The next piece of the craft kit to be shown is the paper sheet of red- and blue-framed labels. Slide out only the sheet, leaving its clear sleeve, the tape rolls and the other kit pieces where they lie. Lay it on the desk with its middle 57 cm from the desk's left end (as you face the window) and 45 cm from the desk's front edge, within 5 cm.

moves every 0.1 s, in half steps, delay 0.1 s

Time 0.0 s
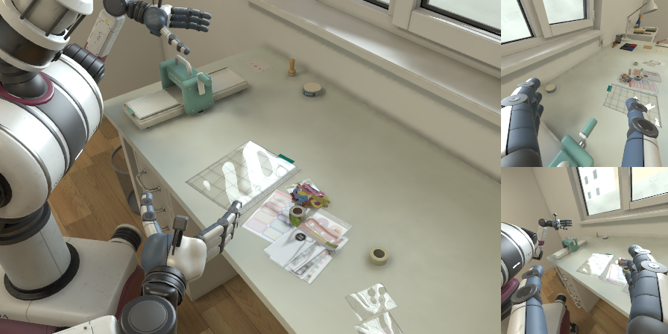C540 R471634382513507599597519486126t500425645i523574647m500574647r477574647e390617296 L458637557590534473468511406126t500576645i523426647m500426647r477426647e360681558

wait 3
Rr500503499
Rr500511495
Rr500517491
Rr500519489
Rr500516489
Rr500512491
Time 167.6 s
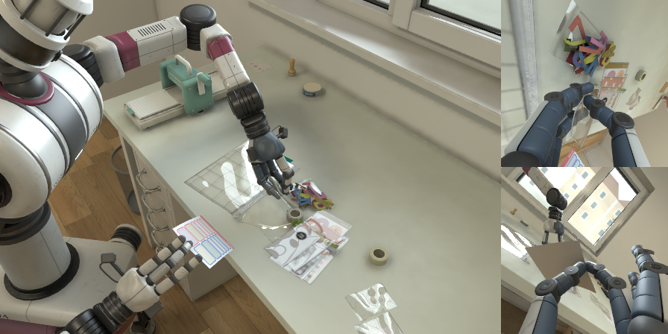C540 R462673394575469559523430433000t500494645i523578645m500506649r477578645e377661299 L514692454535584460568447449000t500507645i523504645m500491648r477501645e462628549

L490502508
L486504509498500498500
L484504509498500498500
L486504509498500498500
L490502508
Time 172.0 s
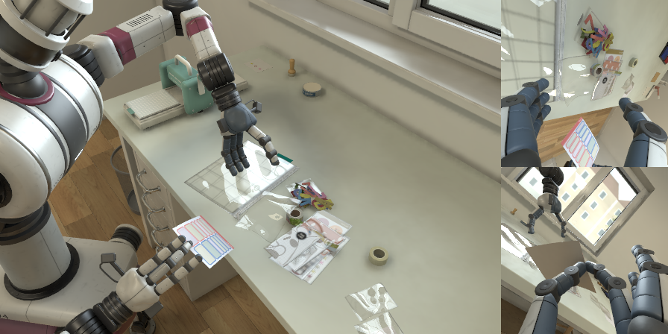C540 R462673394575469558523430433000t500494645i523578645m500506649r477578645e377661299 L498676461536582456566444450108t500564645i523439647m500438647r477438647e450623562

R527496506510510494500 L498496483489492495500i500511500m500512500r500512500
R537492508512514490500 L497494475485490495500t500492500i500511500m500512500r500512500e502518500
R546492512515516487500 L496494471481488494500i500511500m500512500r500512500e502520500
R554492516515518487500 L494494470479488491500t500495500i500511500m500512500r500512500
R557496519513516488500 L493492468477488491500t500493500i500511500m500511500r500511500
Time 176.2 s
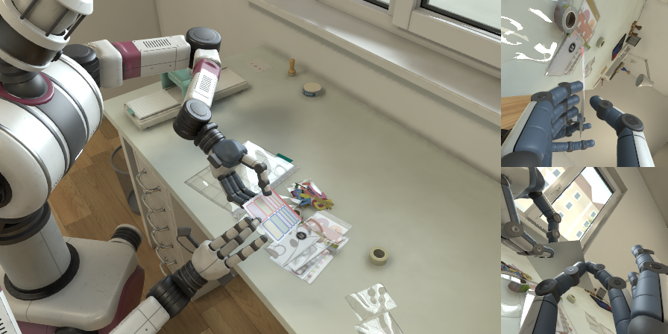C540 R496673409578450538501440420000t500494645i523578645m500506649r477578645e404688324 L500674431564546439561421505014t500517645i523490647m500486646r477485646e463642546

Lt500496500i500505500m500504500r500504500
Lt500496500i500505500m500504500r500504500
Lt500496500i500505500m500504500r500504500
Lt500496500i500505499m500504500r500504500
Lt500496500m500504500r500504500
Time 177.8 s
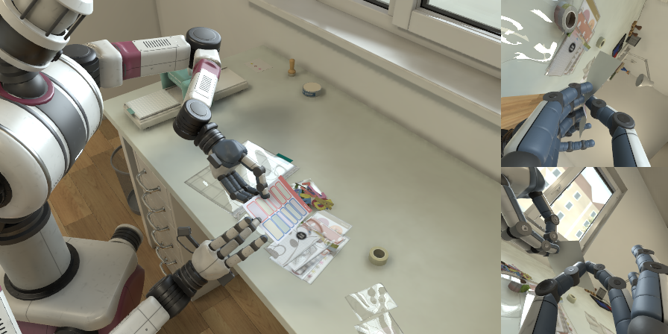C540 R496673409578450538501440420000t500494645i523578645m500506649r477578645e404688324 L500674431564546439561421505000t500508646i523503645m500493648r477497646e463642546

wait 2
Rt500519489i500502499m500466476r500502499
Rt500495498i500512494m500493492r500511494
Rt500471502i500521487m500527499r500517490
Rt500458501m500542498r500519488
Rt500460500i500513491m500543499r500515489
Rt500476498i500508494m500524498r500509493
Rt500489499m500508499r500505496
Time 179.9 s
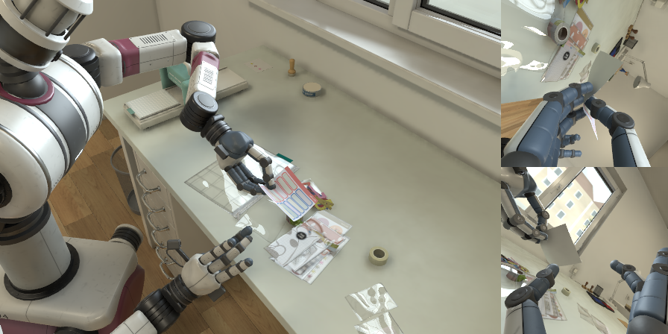C540 R491673399578452540501438422080t500451645i523603629m500548647r477603629e398682316 L505672438565546439561421505000t500508646i523503645m500492648r477499646e459639552

R497492465468502507500 L525498581510488500500
R499492467465502509500 L524502587514486503500
R499492469463502508500 L525504591516486503500
R499490469463502508500 L525506593516486501500
R499490469461502510500 L524506595514484501500
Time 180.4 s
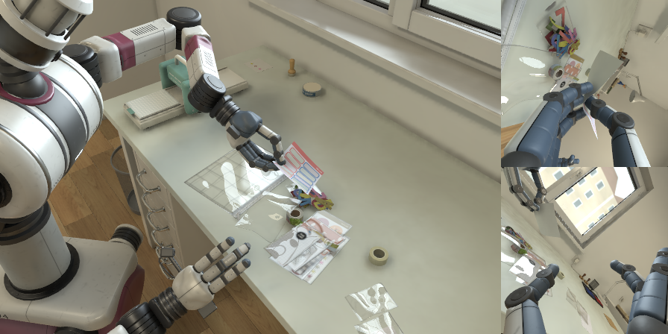C540 R490672390582470549505418442080t500451645i523603629m500548647r477603629e391669305 L511672459570553451561421502000t500508646i523503645m500492648r477499646e449633563

R501490467461502510500 L525504593514484501500
R501490469461502510500 L525504593516484501500
R501492469463502510500 L527504594516484501500
R499490469463500510500 L525506593516484503500
R501490469463502510500 L525506593516486503500
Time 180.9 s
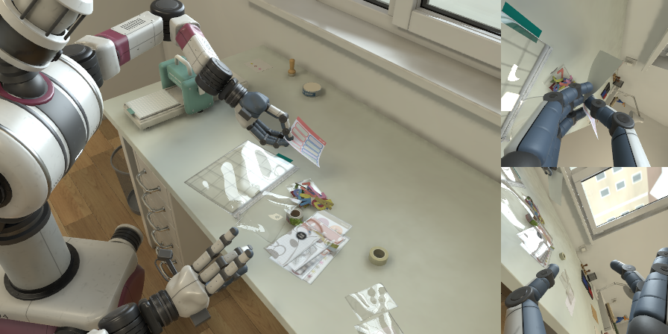C540 R490670382584496554512404473080t500451645i523603629m500548647r477603629e385654297 L518673484575559468562421500000t500508646i523503645m500492648r477499646e437631572

R500490471461502510500 L525504593516486501500
R500492471463502508500 L525504593514484501500
R500494473468502507500 L525504593514484501500
R501496478476502507500 L523508591514486501500m500509496
R501496486482500506500 L521514582512488501500
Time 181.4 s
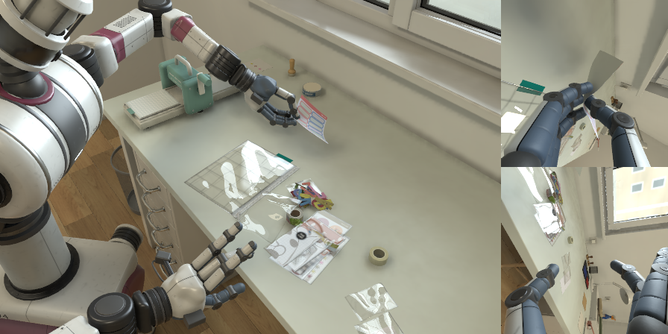C540 R490668374584519550520402504080t500451645i523603629m500548647r477603629e384637294 L524674509576563486563423498000t500508646i523503645m500492648r477499646e428630576

R500498492489500504500 L517518571510490500500
L516522559506494501500
L512526548504496501500
L506528536
L503522525
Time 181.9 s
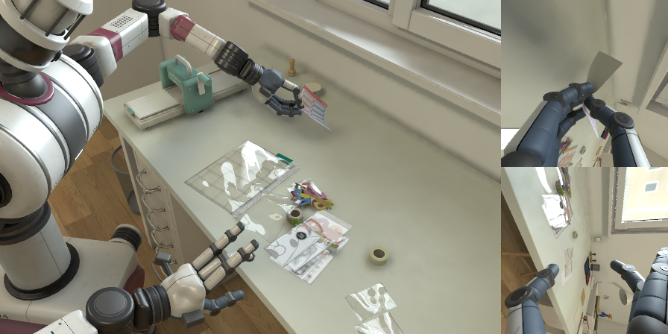C540 R490668372584526548522403513080t500451645i523603629m500548647r477603629e384632294 L529679527576564496564423497000t500507645i523503645m500492648r477499646e423630578

L502516517
L502508511
L501504504
hold
hold
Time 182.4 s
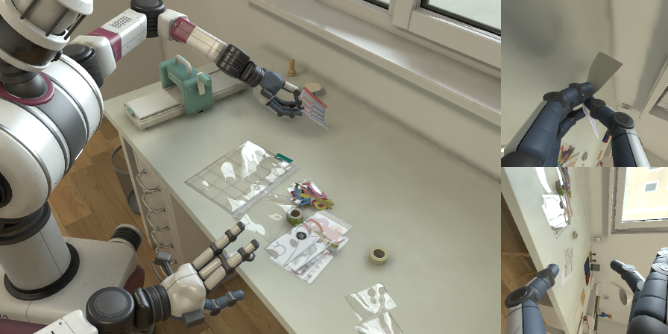C540 R490668372584526548522403513080t500451645i523603629m500548647r477603629e384632294 L529683531577564497564423497000t500507645i523503645m500492648r477499646e422631579

L500504500
L502508498499500496500
L504516499499500494500
L504522501500500492500
L506524501500500490500
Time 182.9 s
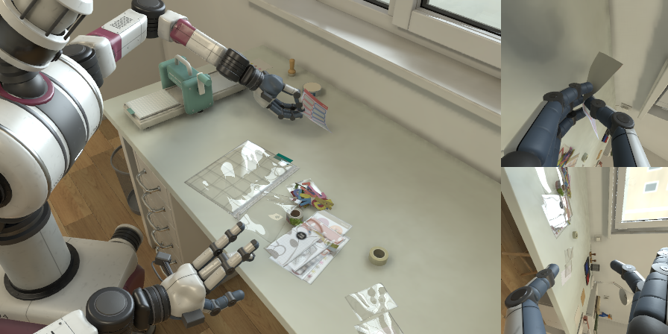C540 R490668372584526548522403513080t500451645i523603629m500548647r477603629e384632294 L530686531578562497562421497000t500507645i523503645m500492648r477499645e422631579

L504524501500500490500
L502524498499500494500
L500520498499500496500
L500516498
L500514500500500498500
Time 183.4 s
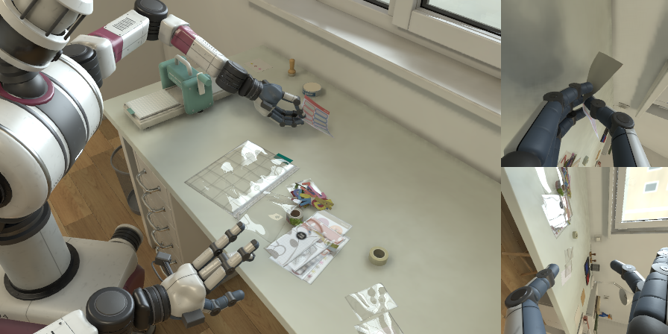C540 R490668372584526548522403513080t500451645i523603629m500548647r477603629e384632294 L531691531582557497557418498000t500507645i523503645m500492648r477499645e423633578

L500512500
L500508500
hold
hold
L500500500501500504500t500492497i500501500m500508497
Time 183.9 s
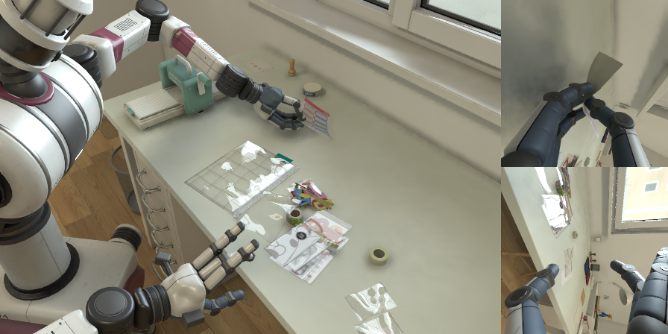C540 R490668372584526548522403513080t500451645i523603629m500548647r477603629e384632294 L531693531583556497556417498000t500507645i523503645m500492648r477499645e424633578

L502500500501500513500t500508503i500484505m500493502r500485505
L504500501501500523500t500536505i500454507m500465504r500455506
L504500501501500531500t500554502i500437502m500446500r500440501
L504500501501500535500t500547499r500451497
L504500499500500537500t500535495r500471495e534496485
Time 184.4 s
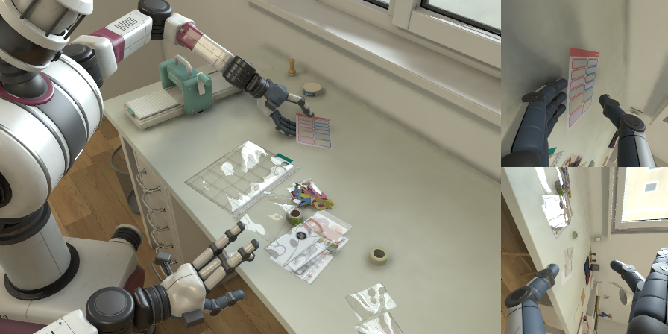C540 R490668372584526548522403513080t500451645i523603629m500548647r477603629e384632294 L532693531572570497570428497070t500542651i523455652m500455652r477454651e426632577

L502506498501500533500t500522495i500481495m500481495r500480495
L504510499501500525500t500513496i500482494m500482494r500483495
L504508501501500515500i500483495m500482494r500484495
L503506503502498509500i500486495m500485494r500486495
L505506503501498506500i500489496m500489495
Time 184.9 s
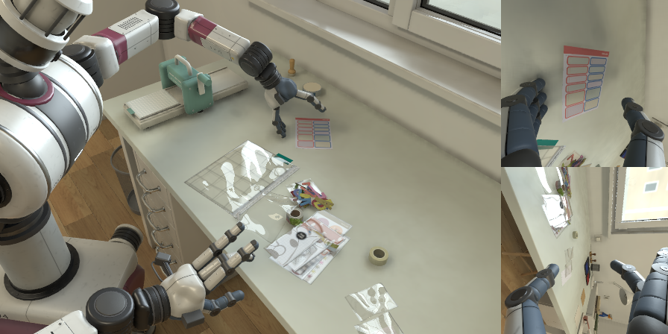C540 R490668372584526548522403513080t500451645i523603629m500548647r477603629e384632294 L532693530555584497584445496120t500569645i523432647m500431646r477431646e434630574

L508504502t500501500
L506502501500500502500i500495498m500496499r500496499
L506500501502500502500i500497499m500502502r500499500
L508500502502500502500i500499500m500507504r500501501
L508498500499500504500i500505502m500508503r500505502
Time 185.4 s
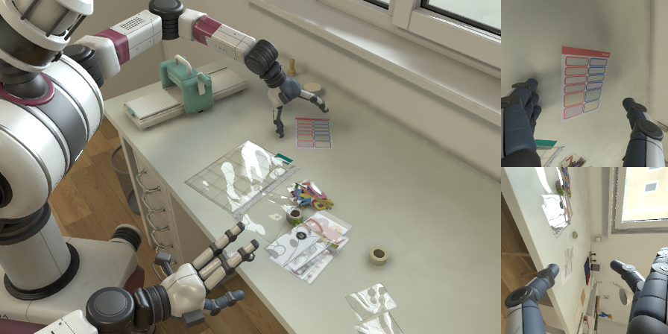C540 R490668372584526548522403513080t500451645i523603629m500548647r477603629e384632294 L534693530551586498586449496126t500570645i523424644m500424644r477424644e437630572

L506496501i500507503m500506502r500506502
L506496499502500502500r500506502
L506498499502500502500i500504502
Li500502501
L504498501500500502500
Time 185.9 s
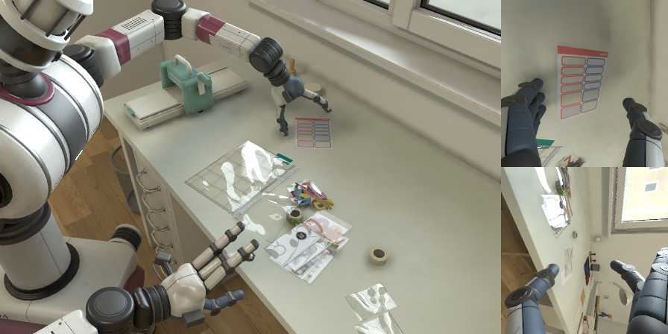C540 R490668372584526548522403513080t500451645i523603629m500548647r477603629e384632294 L536692530548588498587452496122t500570645i523431647m500431646r477431646e439629571

L504498501
L504498501500500502500
L504500501
L504498499
hold
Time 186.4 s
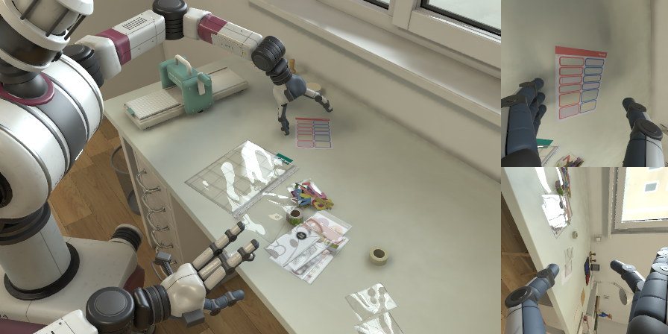C540 R490668372584526548522403513080t500451645i523603629m500548647r477603629e384632294 L537692531547588498588453496121t500570645i523431647m500431646r477431646e440629570

hold
hold
L498494502t500505500i500496500m500496500r500496500
L496484501
L492470500
L485460501
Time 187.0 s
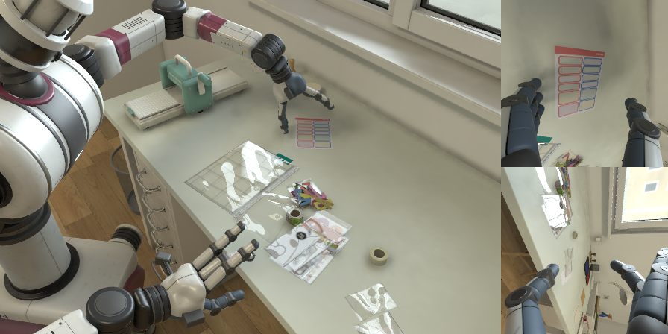C540 R490668372584526548522403513080t500451645i523603629m500548647r477603629e384632294 L536689531547588498588452496126t500575645i523427647m500427646r477427646e440629570

L475450501
L465444503
L453442502
L442444502500500498500
L436444502
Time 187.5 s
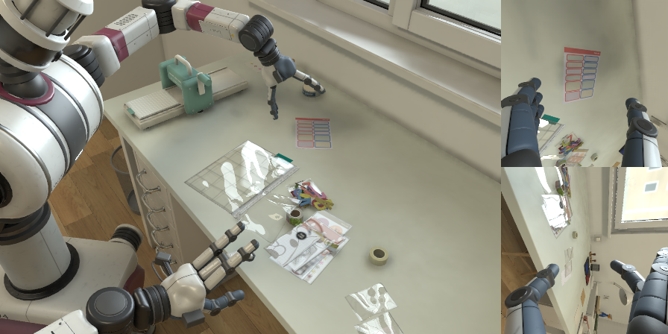C540 R490668372584526548522403513080t500451645i523603629m500548647r477603629e384632294 L527676531548588498588452496126t500575645i523427647m500427646r477427646e433626574

L436442502500500498500
L440444503
L444450502500500498500
L459462501
L473476500
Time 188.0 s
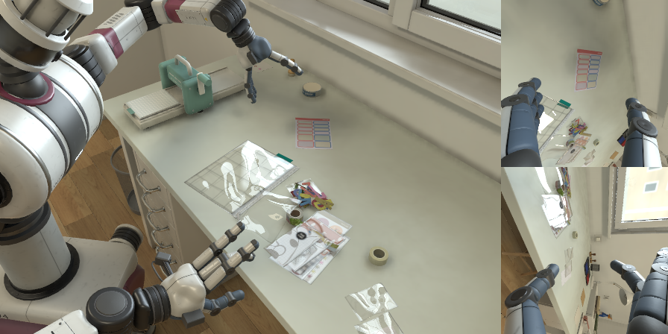C540 R490668372584526548522403513080t500451645i523603629m500548647r477603629e384632294 L512661532550586498586450496126t500575645i523427647m500427646r477427646e421627579

L488490499
hold
L500500500
hold
hold
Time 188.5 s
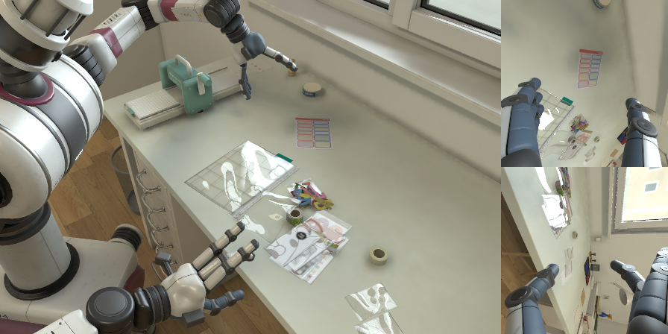C540 R490668372584526548522403513080t500451645i523603629m500548647r477603629e384632294 L509659532550587498586450496126t500575645i523427647m500427646r477427646e418627580

hold
hold
hold
hold
hold
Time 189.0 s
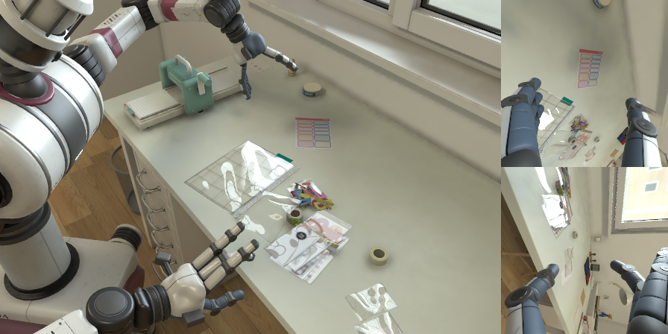C540 R490668372584526548522403513080t500451645i523603629m500548647r477603629e384632294 L509659532550587498587450496126t500575645i523427647m500427646r477427646e419627580

done
